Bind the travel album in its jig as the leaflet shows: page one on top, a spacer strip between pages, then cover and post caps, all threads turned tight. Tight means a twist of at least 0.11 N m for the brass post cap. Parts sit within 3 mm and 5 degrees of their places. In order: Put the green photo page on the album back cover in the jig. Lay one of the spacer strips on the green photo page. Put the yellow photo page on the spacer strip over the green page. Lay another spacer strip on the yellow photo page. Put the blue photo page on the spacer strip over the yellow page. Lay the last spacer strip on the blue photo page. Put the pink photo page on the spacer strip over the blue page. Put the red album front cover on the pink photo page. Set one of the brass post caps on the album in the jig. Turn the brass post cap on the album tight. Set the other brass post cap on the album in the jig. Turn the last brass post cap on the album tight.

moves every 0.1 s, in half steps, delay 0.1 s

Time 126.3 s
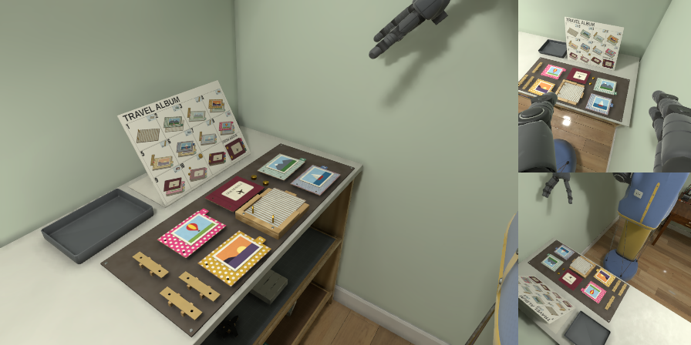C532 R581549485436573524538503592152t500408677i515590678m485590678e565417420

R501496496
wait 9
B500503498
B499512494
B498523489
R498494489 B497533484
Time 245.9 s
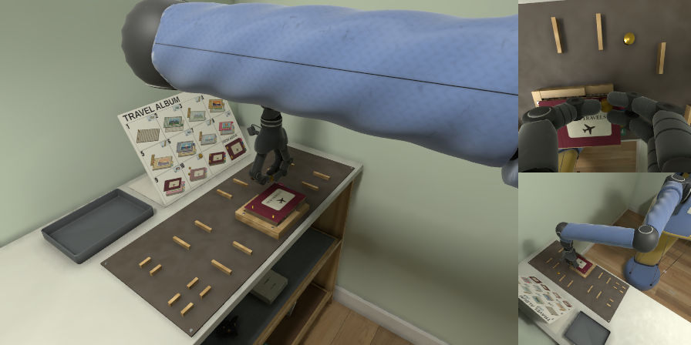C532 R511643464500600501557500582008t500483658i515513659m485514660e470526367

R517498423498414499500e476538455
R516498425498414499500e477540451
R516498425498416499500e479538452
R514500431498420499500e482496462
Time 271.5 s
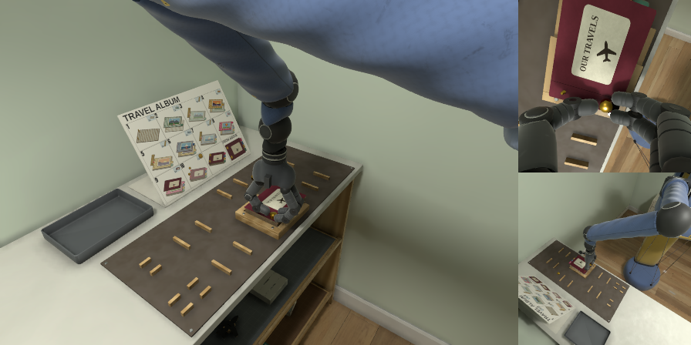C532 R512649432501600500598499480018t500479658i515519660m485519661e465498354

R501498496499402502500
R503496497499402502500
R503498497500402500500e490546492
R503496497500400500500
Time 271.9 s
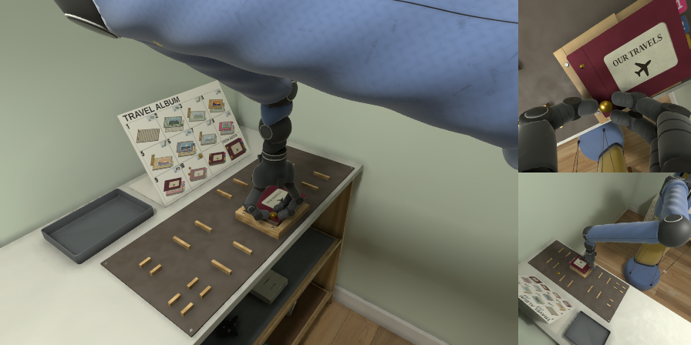C532 R512649432500600500585500552018t500479658i515519660m485519661e462507351

R503496497500402500500
R503498497502404501500e493542491
R503498499501406503500
R503498497500406500500
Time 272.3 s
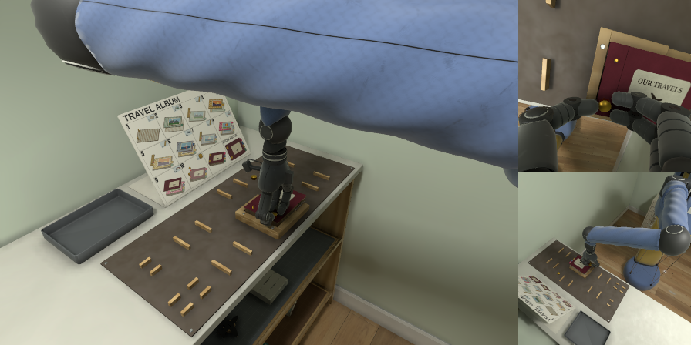C532 R512649431500600500527500596018t500479658i515519660m485519661e460515348

R503496499500406500500e496542494
R503496499500406500500
R503496499500414500500
R501498496500450500500e501518504
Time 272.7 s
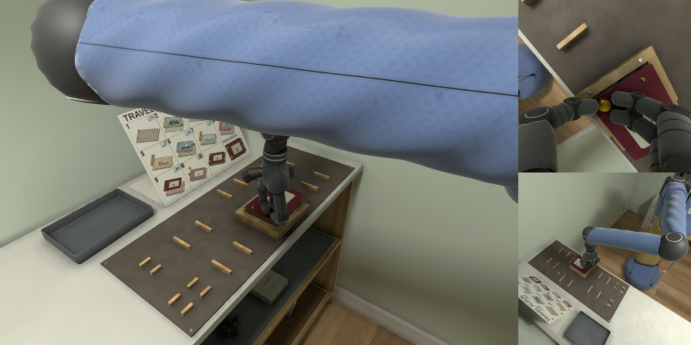C532 R512649432500600500457500590018t500479659i515519660m485519661e458524345

hold
hold
R503498499500500500500
hold
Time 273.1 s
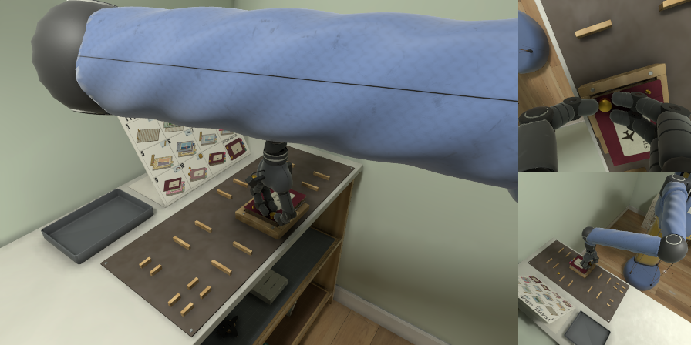C532 R512649431500600500445500584018t500479659i515519660m485519661e459523345

Rt500505500i500495500m500494500
hold
R501498498t500499500i500495500m500494500
R501498498i500495500m500494500
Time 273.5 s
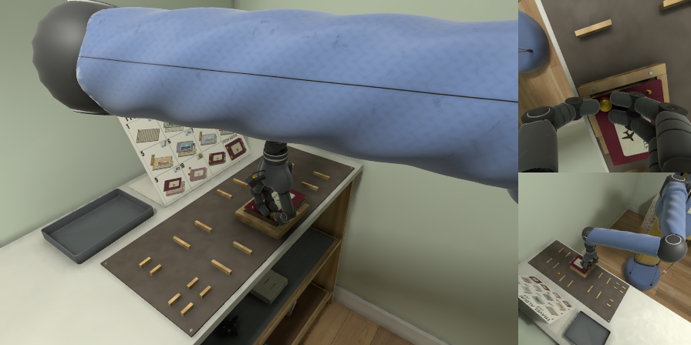C532 R512649431500600500445500583010t500482659i515516660m485515661e459523345

Ri500495500m500494500
Rt500501500i500499500m500499500
Rt500504499i500499499m500499499
Rt500506497i500498497m500498497
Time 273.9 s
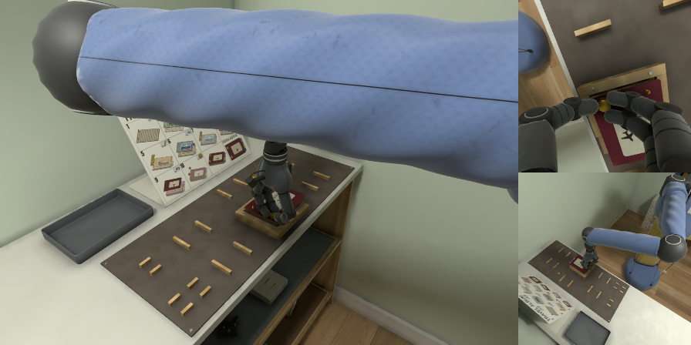C532 R512649432500600500445500583009t500480659i515513660m485511661e459523345

R501496498500510500500t500506497i500496497m500496497
R501496498500544500500
R501496498500578500500t500506498i500495498m500496498
R501496498500592500500e510468520
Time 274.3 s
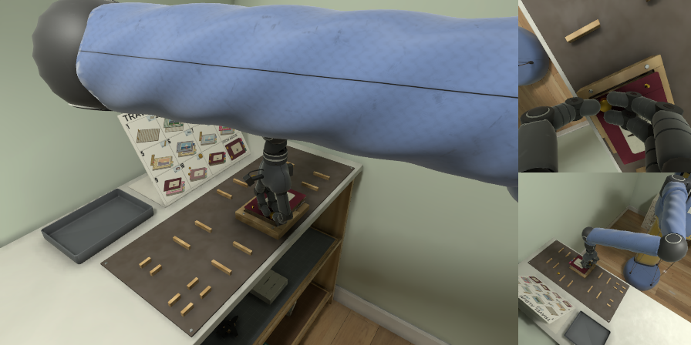C532 R512649432500600500474500596006t500482658i515512659m485510659e459521346

R501496498500596500500m500496499
R501496498500596500500
R499498497500594500500e507468515
R499498497500594500500
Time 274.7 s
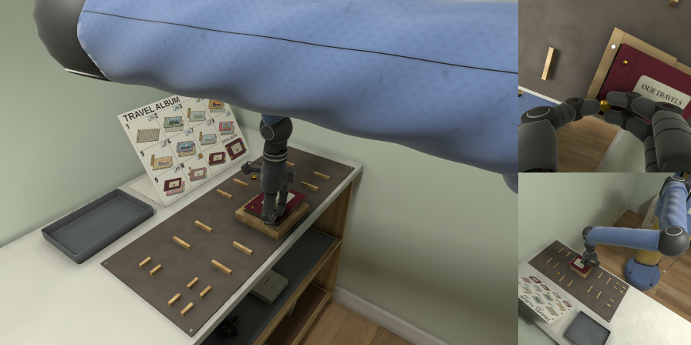C532 R512649431500600500545500589006t500482658i515512660m485509659e461512349

R500498500500596500500
R500498500500600500500e513466522
R500498500500598500500
R500498500500598500500e518462526
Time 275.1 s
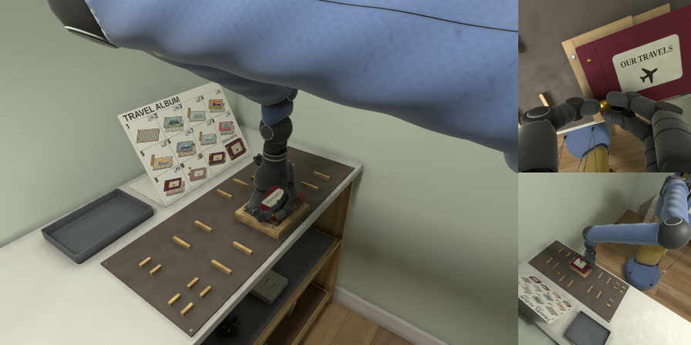C532 R512649431500600499594500535006t500483658i515512660m485509660e464504353

R500498500500598500500
R501498503500600500500
R501498503500600500500e522466529
R502498501500598500500
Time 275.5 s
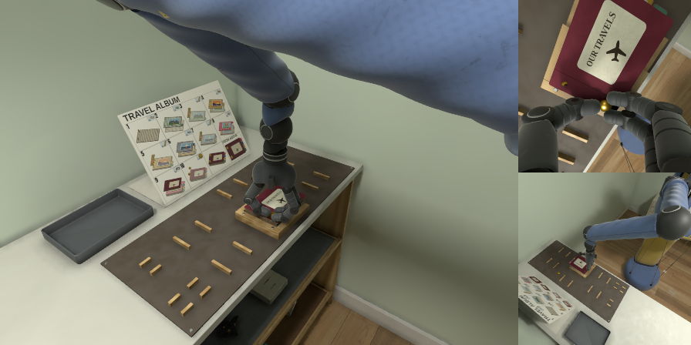C532 R512649431500600500592500461006t500483658i515512660m485509660e468494357

R502498501500598500500t500506497i500494497
R502498501500600500500e527466531
R502498501500600500500
R504498501500598500500
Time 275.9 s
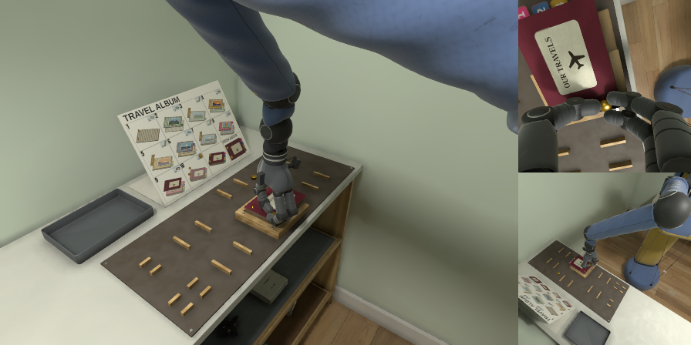C532 R512649432500600500540500408005t500483658i515512660m485510660e473485362

R504498501500598500500e532468535
R504498499500598500500
R504498499500600500500
R504498499499600502500e539470539
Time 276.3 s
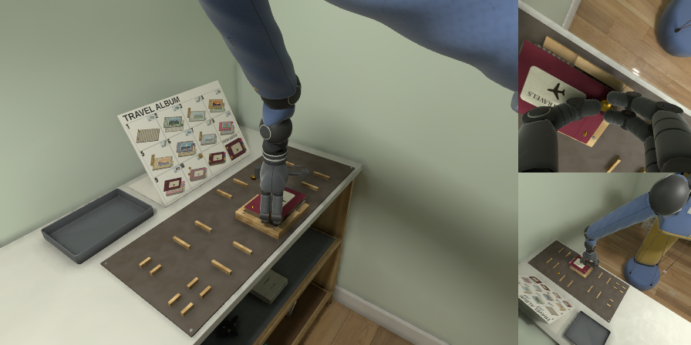C532 R512649432500600500466500406005t500483658i515513660m485510660e480477368

R503498497499598502500
R505498498500600500500
R503498497500600500500e544474539
R503498497500600500500
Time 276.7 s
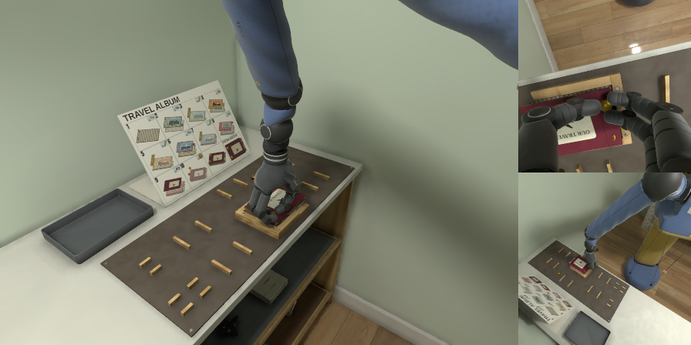C532 R512649432500600500410500455005t500483658i515513660m485510660e489469375

R503498497499600502500
R501498496500602500500
R501498496500604500500
R501498498500590500500e549486541
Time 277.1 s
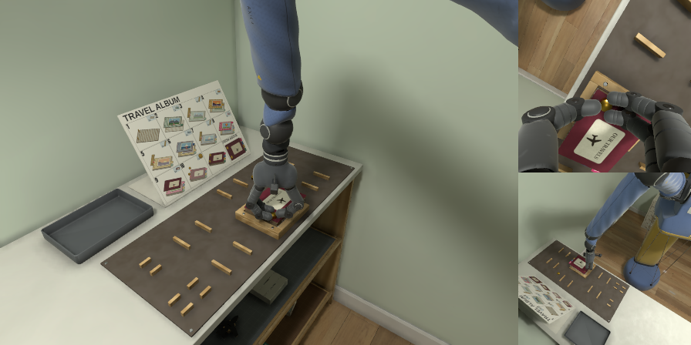C532 R512649431500600500405500531005t500483658i515513660m485510660e499463382

R501498498500552500500
hold
R501498498
hold
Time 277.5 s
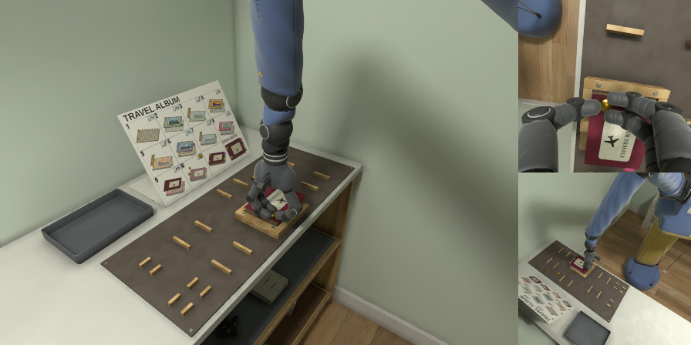C532 R512649431501600500415501552005t500483658i515513660m485510660e503461385

Rt500504498i500496498m500497499
R503496499t500501500i500499500m500499500
R503496499500486500500t500499500i500501500m500501500
R502496501500448500500t500497500i500502500m500502500
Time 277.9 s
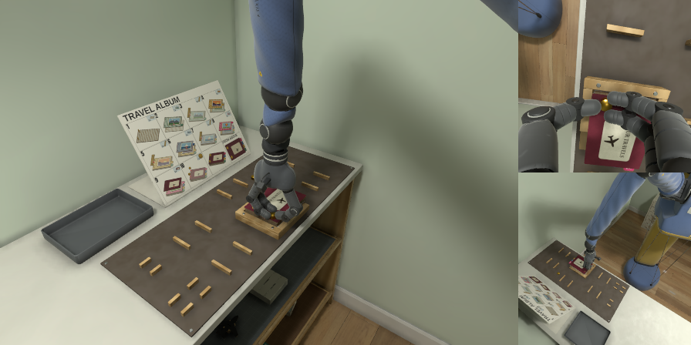C532 R512649431501600500413501549007t500483658i515514661m485510660e503461385

R502496501502410501500t500496500i500503500m500504500
R500496500502396501500t500494500i500505499m500508500
R498496499500396500500t500497500i500506499m500508500
R499498502500396500500t500499500i500504499e457540476
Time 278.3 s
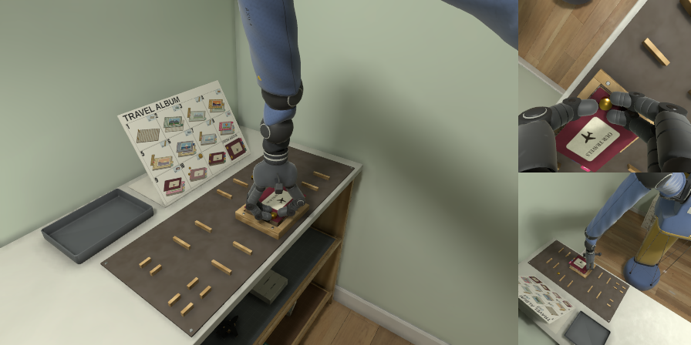C532 R512649432500600500402500478018t500477658i515519660m485517660e492467377

R499498502500396500500t500501500i500501500
R498496499500398500500
R499496497500396500500e457544472
R498498495502398501500
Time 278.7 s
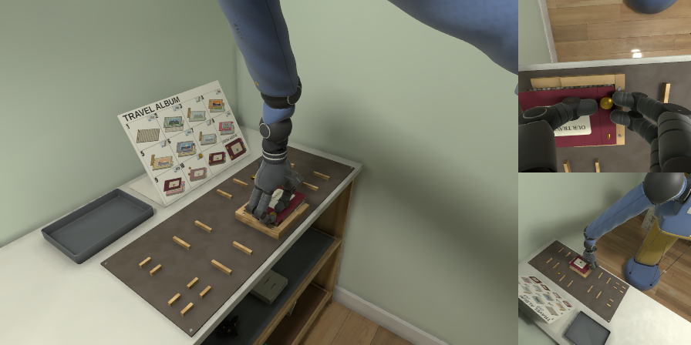C532 R512649432500600500447500415019t500478658i515520660m485520660e482475370

R498498495502400501500e466544477
R499498496500402500500
R501496496500400500500
R502498494500402500500e473544480
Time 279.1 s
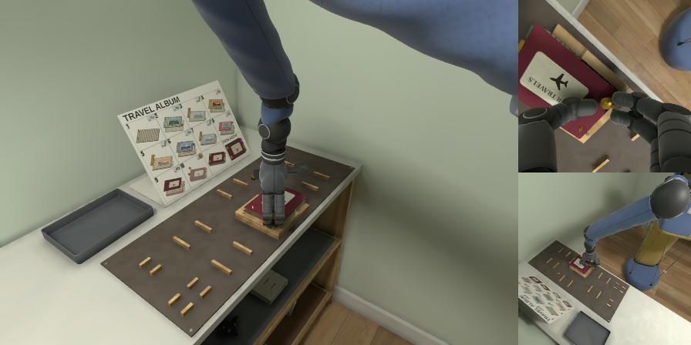C532 R511649432500600500520500402019t500478658i515520660m485520660e474483363

R502498494500402500500
R502496494502402501500
R502496494502400501500e477546481
R504496495500402500500
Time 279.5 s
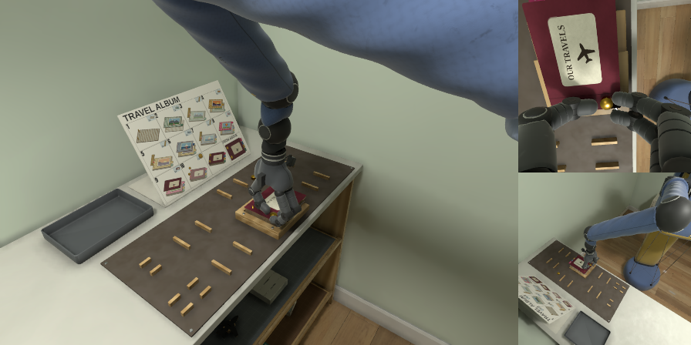C532 R511649431500600500582500443019t500478658i515520660m485520660e468492357

R503498497500402500500
R504500495500402500500e486548491
R503496497500402500500
R505496498500402500500
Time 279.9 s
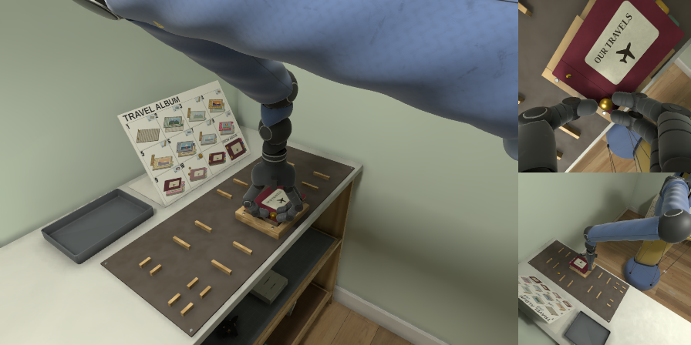C532 R512649431500600500599500515019t500478658i515520660m485520660e464501353

R505496498500402500500e491544495
R505498498500404500500
R504498499500406500500
R504498499499406502500e494542498
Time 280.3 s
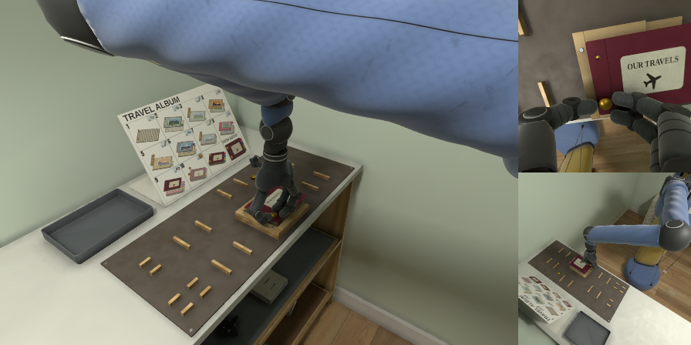C532 R512649431501600500563500578019t500478658i515520660m485520660e461510349

R504498499499406502500
R504496501500406500500e498538499
R504498499500406500500
R502496501502406501500
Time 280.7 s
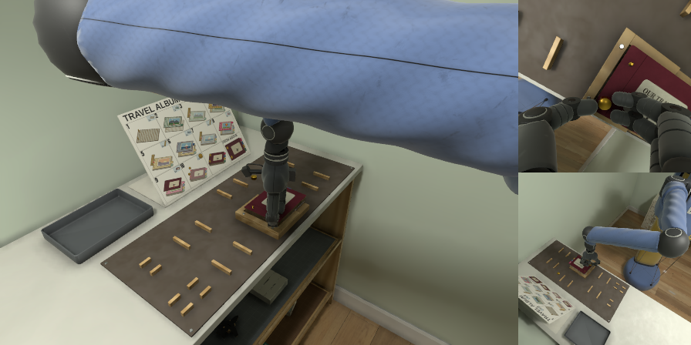C532 R513649431500600500495500600019t500478658i515520660m485520660e460518347

R502496501502406501500e496538499
R503498499500424500500
R502496501500462500500
R502496501500490500500
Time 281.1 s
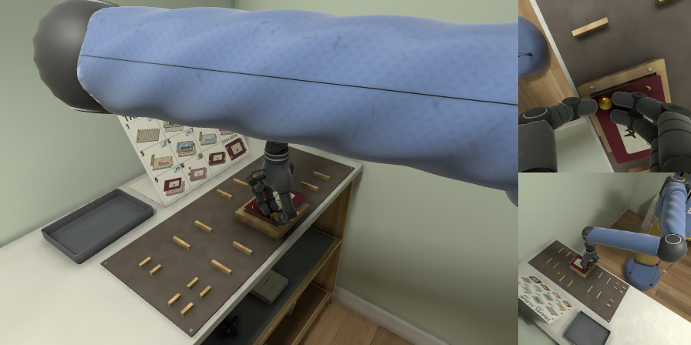C532 R513649432500600500446500584019t500478658i515520660m485520660e459524345

R501496498
hold
hold
R501498498t500504500i500497500m500497500
Rt500505500i500495500m500495500
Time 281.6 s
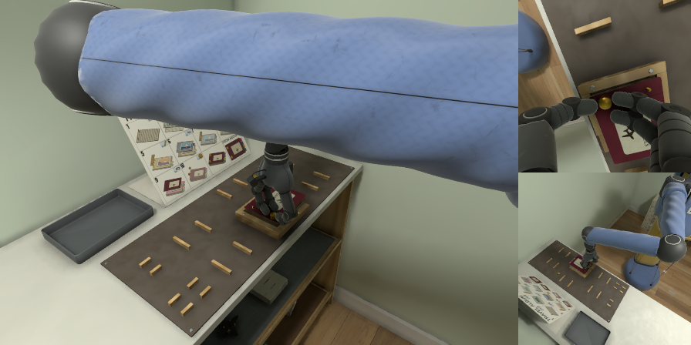C532 R513649432500600500445500584018t500479658i515519660m485519660e459524345

R501498498t500505500i500495500m500495500
Rt500499500i500495500m500495500
Ri500500499m500495500
Ri500501500m500495500
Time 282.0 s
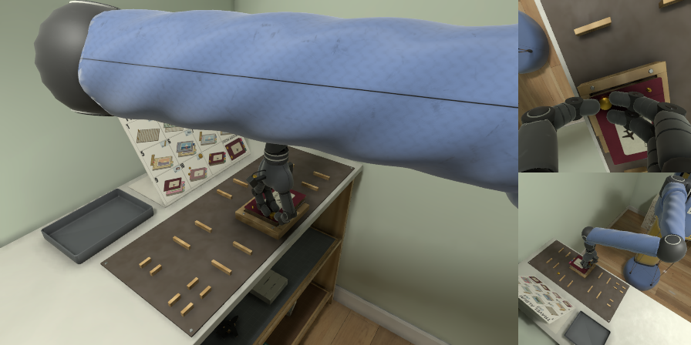C532 R513649432500600500445500584011t500481658i515515660m485513660e459524345

Ri500501500m500495500
Rt500501500m500500499
Rt500504499i500497499m500498499
R501496496500506500500t500507498i500494498m500497498
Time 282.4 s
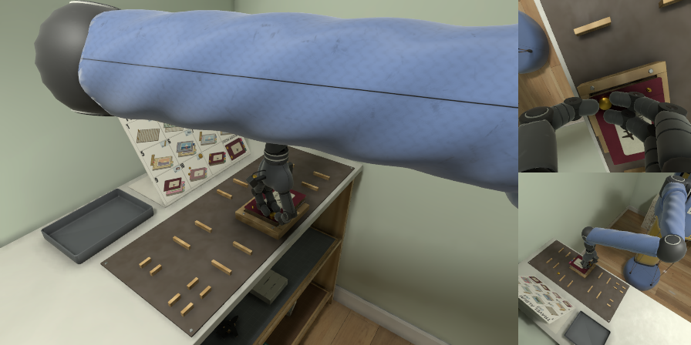C532 R513649432500600500445500584009t500481658i515516660m485510660e459524345

R501496496500540500500t500505498i500496498m500497499
R501496496500578500500i500495498
R501498496500596500500e510466520
R499498496500598500500t500504498i500495498m500499499
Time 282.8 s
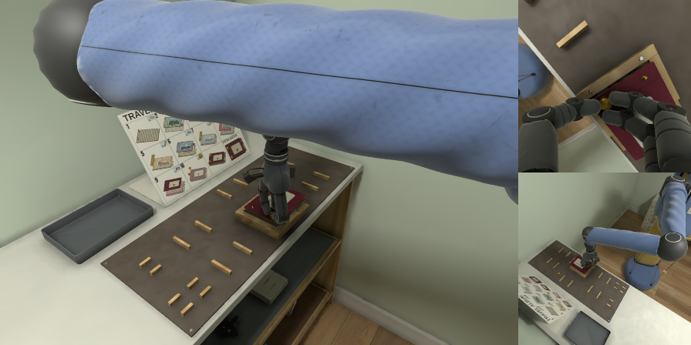C532 R513649431500600500492500600006t500483658i515515660m485507659e460518347

R499496496500596500500t500505498i500494498m500498499
R499496496500598500500t500506497i500494497e510468519
R499498496500598500500t500507497i500493497m500497499
R499498496500598500500i500493496
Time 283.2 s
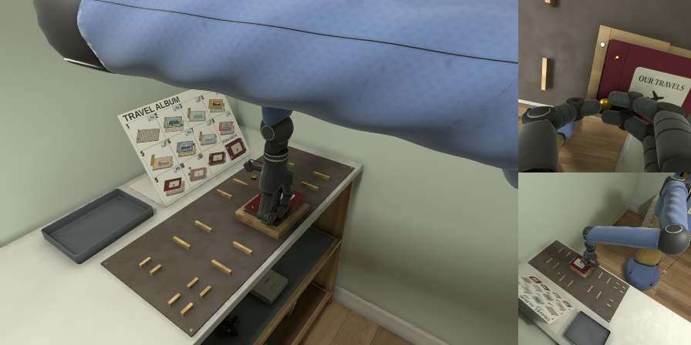C532 R512649431500600500562500579004t500484658i515515660m485506658e461510350

R499498497500596500500t500507497i500491496e513466522
R499498497500598500500t500507497m500498500
R499498497500598500500
R498498499500596500500t500507497i500490495e518466526
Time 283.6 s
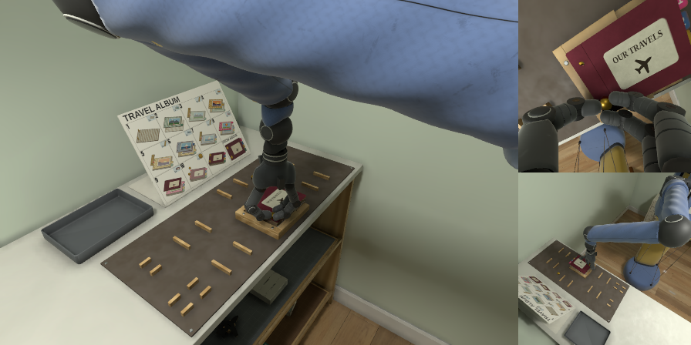C532 R512649431500600500599500516003t500484658i515515661m485504658e464502353

R498498499500596500500
R498498499500596500500
R498498499500598500500e523468530
R498498499500598500500
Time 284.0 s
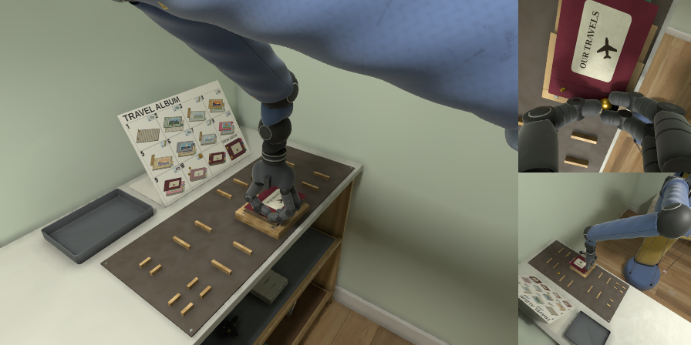C532 R511649431500600500583500445003t500484658i515516661m485504658e468492358

R500498500500596500500
R500498500500598500500e528468533
R500498500500598500500
R500498500500600500500
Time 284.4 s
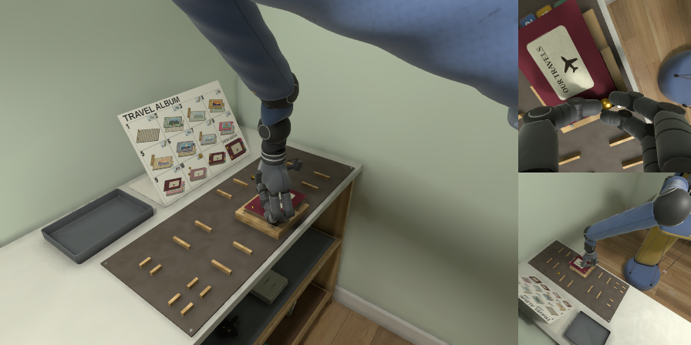C532 R511649432500600500524500403003t500484658i515516661m485504658e474484363

R501498503500602500500e535468538
R501498503500602500500
R502498501501602503500
R502498501502600501500
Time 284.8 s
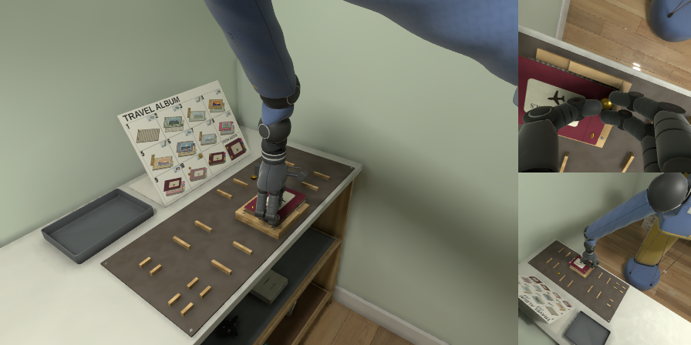C532 R511649432500600500449500414003t500484658i515516661m485504658e482475370

R502498501500602500500e545474541
R502500501500604500500m500500501
R502500501500602500500
R502500501500602500500
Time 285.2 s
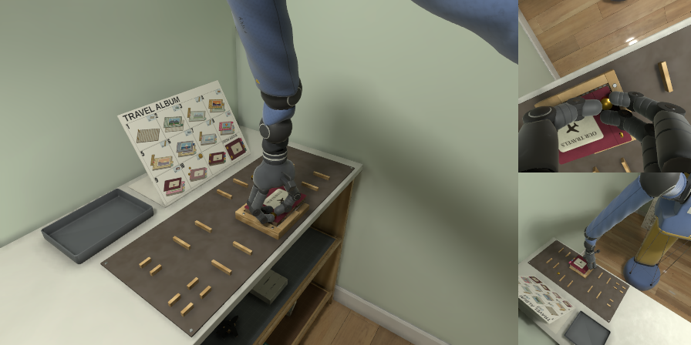C532 R512649432501600500403500474003t500484658i515516661m485504658e491468377

R503500499501602503500e552480546
R503500499502588501500
R502500501500568500500
R500500500500548500500i500489494
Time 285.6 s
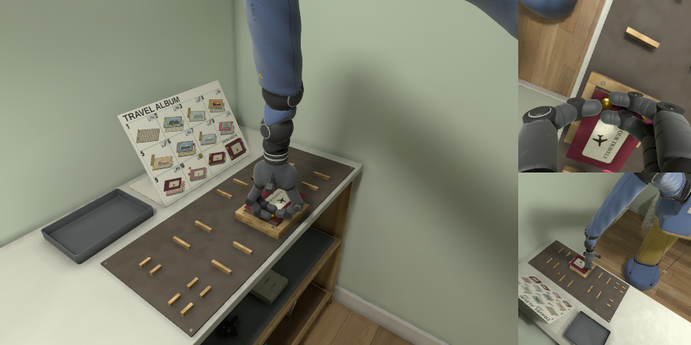C532 R512649431500600499407501538003t500484658i515515661m485505658e500462384

R502500501502534501500
R502502501502520501500
hold
hold
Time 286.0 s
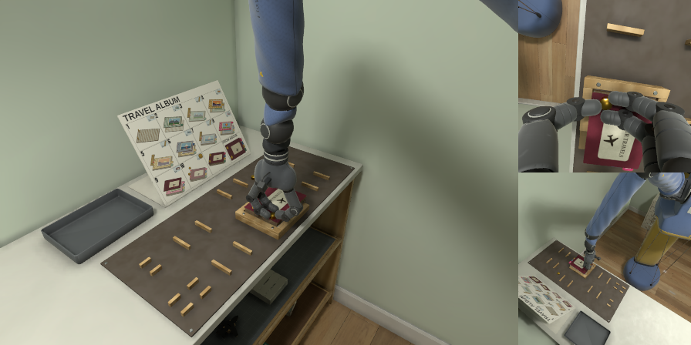C532 R512649431500600500415500552003t500484658i515515661m485505658e503461385

Rt500505498i500493495
Rt500501499i500498498
Rt500499500i500501500m500501500
Rt500498500i500503500m500503500
Rt500497500i500504500m500505500
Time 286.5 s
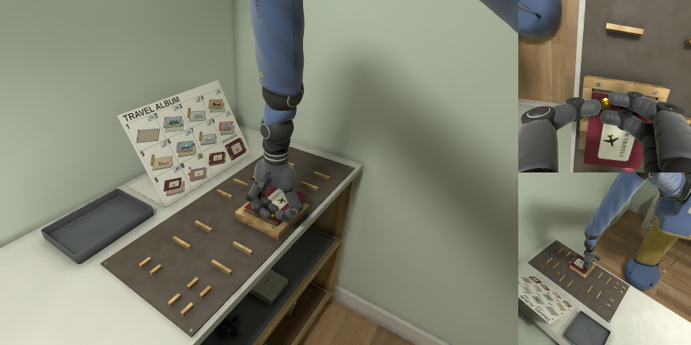C532 R512650431500600500415500553005t500483658i515516661m485505658e503461385

Rt500495500i500505500m500506500
R503498499500500500500t500489501i500510499m500515501
Rt500491501i500510500m500514502
Rt500498501i500509500
